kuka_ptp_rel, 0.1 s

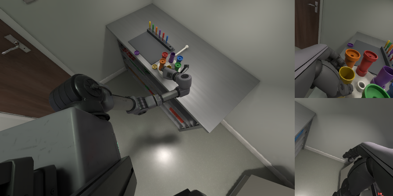R joints -9 120 130 72 -39 61, 486 -386 1225, 0 0 -100, 100 0 0, 96, tips 15 -12 123, 26 105 124, 5 106 125, -16 106 122, -40 102 103. L joints 22 1 71 -58 -99 154, 514 455 968, 45 62 -65, 81 -59 0, 34, tips 15 -22 124, 23 -71 125, 5 -71 125, -12 -43 56, -28 -40 50. Torso joints 766. Base. Head 69 69. Camera 180 52 1613, 13 34 -93, 93 -36 0

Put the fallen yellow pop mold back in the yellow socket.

L: GRIP(48.4)
L: SET_thumb({thumb_x 0.0, thumb_y 2.4, thumb_z 0.0})
L: SET_index({index_x 0.5, index_y -1.7, index_z 0.0})
L: SET_middle({middle_x 0.0, middle_y -2.2, middle_z 0.0})
L: SET_ring({ring_x 0.0, ring_y 0.5, ring_z 2.5})
L: SET_little({little_x -0.1, little_y 0.5, little_z 2.0})
